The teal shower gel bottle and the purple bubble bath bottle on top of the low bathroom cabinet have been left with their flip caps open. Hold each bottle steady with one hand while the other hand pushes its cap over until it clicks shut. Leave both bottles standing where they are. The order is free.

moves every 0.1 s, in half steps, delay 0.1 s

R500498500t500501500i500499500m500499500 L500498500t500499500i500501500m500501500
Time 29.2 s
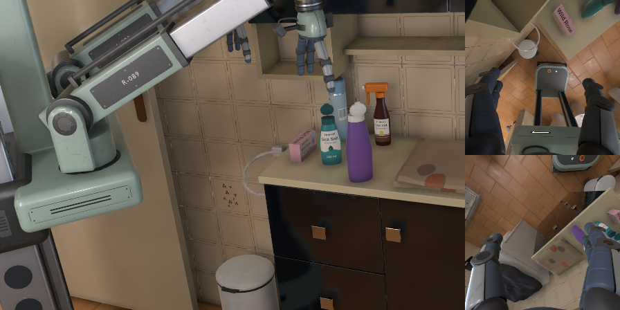C524 R528618608501600500474500597126t500425646i512574647m488574647e505568610 L485634734500600500526500403126t500575645i512426647m488426647e462582729

Rt500512500i500488500m500488500 L501500496502504500500t500488500i500512500m500512500
R501500502 L504504491506508501500
R501500504t500511499i500489499m500489499 L510510482512518503500t500489500i500511500m500511500
R502502507500498498500t500507499i500490499m500490499 L519516472518528502500t500492499i500511499m500511499
R504504509501498496500t500506500i500489500m500489500 L525520465522536503500t500494500i500511500m500511500
R507506514t500506500i500488500m500488500 L526522459526540504500t500494500i500511500m500511500
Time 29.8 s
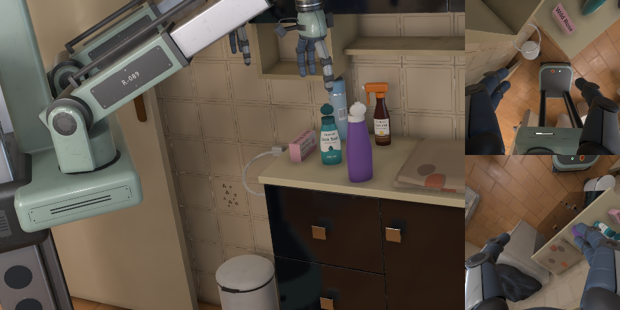C524 R528619608501600500474500596103t500439645i512559647m488559647e505568611 L486635732499600505518505402104t500561646i512440647m488440647e464583724

R508508516503498497500t500506500i500488500m500488500 L527524457526540504500t500494500i500505500m500505500
R511510521503496495500t500507500i500488500m500488500 L527524455528542505500t500493500i500505500m500505500
R513512522504496493500t500508500i500488500m500488500 L527524455526542504500t500496500i500501500m500501500
R514514526502496492500t500509500i500488500m500488500 L525524455528542505500t500500501i500505500m500505500
R514514528504496493500t500509500i500488500m500488500 L525524457526542504500t500498500i500501500m500501500
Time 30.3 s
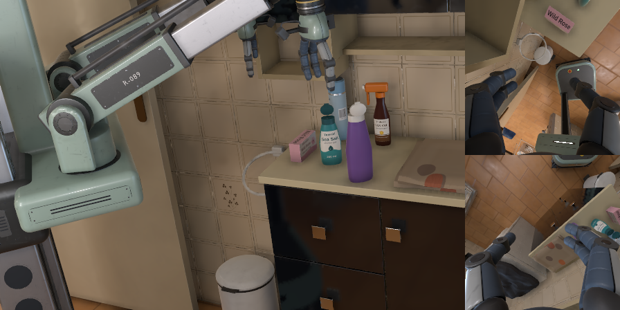C524 R530621611504600502472499596077t500448646i512542647m488542647e505570613 L492640724500597524490524403085t500552646i512451647m488451647e468589708

R515514530504494493500t500509500i500488500m500488500 L525524457526542504500t500500499
R516514528504494493500t500509500i500488500m500488500 L527524457526542504500t500494499i500504500m500504500
R516514528504494491500t500511500i500488500m500488500 L527524457528542505500t500499500i500499500m500499500
R516516528504496491500t500512500i500488500m500488500 L524524459528542505500t500496500i500503500m500503500
R516516528504496491500t500512500i500495500m500495500 L524524459526542504500t500499500i500498500m500498500
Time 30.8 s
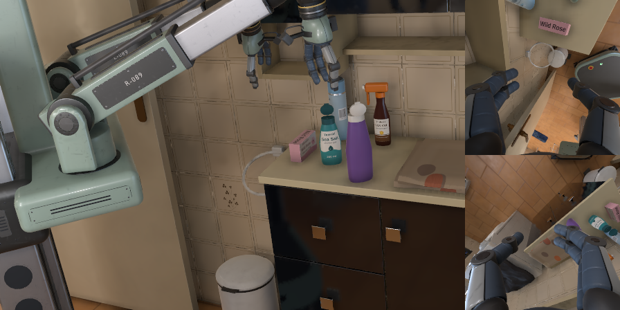C524 R533624617509599504468499595046t500462646i512525647m488525647e505573616 L497645715506591540462540416078t500549645i512454647m488454647e469596693

R515516530502496492500t500512500i500495500m500495500 L524524459526542504500
R515514530502496492500t500513500i500497500m500497500 L524524459526542504500
R515514530504494493500t500501500i500498500m500498500 L524526460526542504500t500501500
R516514528504494491500t500504499i500494499m500494499 L524524460526542504500
R516516528504494491500t500505500i500499500m500499500 L524524460526542504500
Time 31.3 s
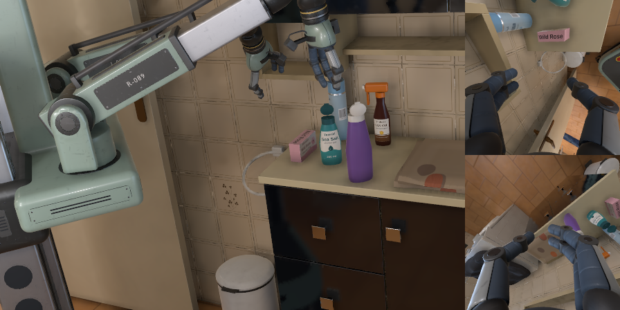C524 R537627623515599507465499594021t500479646i512517647m488517647e505576620 L503650707518583553439552440079t500548645i512452647m488452647e468604680

R516516528504496491500t500507499i500497499m500497499 L523524462528542505500
R515516530504496493500t500510497i500495498m500495498 L523524462528540505500
R516516528504496493500t500501500i500499500m500499500 L523524462526540504500
R516514528504494493500i500502501m500502501 L523522462526542504500
R516514528502494490500 L523524464526542504500
